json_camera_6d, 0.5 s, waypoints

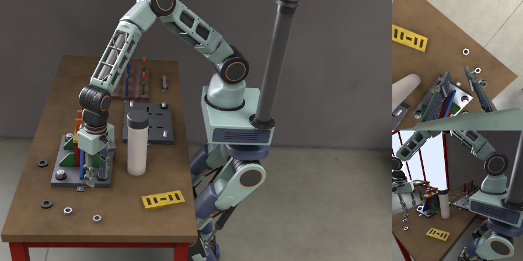R -308 143 1438, -10 82 57, -55 43 -72, 42. Base. Camera 1839, 10 -82 -56
{"arm": {"position": [-0.308, 0.143, 1.438], "rotation": [0.829, 0.387, -0.404, -0.550, 0.428, -0.717], "gripper": 0.042}, "base": [0.000, 0.000, 0.000]}

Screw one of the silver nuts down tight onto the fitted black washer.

{"arm": {"position": [-0.316, 0.251, 1.425], "rotation": [0.886, 0.335, -0.321, -0.452, 0.462, -0.763], "gripper": 0.041}, "base": [0.000, 0.000, 0.000]}
